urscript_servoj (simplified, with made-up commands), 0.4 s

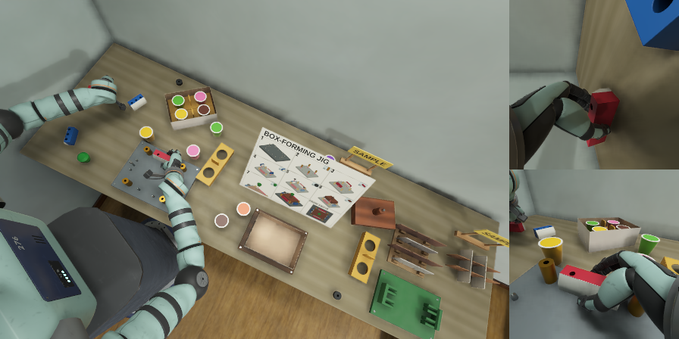R joints 45 9 -65 78 41 -40 77, 413 176 34, -24 59 -77, 93 37 0, 35, tips 12 16 104, 18 64 106, 4 64 105. L joints 13 50 -16 82 32 -100 76, 394 586 17, -41 43 -80, -73 -68 1, 28, tips 12 -19 105, 18 -60 105, 3 -58 105. Torso joints 289. Base. Camera 376 -224 964, 28 16 -95, 75 -65 11
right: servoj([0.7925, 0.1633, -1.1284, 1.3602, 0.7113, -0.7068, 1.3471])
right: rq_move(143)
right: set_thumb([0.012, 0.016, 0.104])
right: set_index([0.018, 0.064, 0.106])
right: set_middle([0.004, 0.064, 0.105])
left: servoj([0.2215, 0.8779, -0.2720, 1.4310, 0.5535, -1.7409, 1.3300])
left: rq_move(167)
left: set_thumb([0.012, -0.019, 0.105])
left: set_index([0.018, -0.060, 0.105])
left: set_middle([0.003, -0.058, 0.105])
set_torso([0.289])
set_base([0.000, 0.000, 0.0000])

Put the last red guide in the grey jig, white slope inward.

right: servoj([0.7937, 0.1632, -1.1260, 1.3661, 0.7127, -0.7150, 1.3516])
right: rq_move(127)
right: set_thumb([0.013, 0.014, 0.104])
right: set_middle([0.003, 0.069, 0.105])
left: servoj([0.2194, 0.8794, -0.2653, 1.4415, 0.5597, -1.7525, 1.3296])
left: rq_move(225)
left: set_thumb([0.015, -0.041, 0.098])
left: set_index([0.017, -0.045, 0.101])
left: set_middle([0.003, -0.053, 0.103])
set_base([0.000, 0.000, -0.0001])
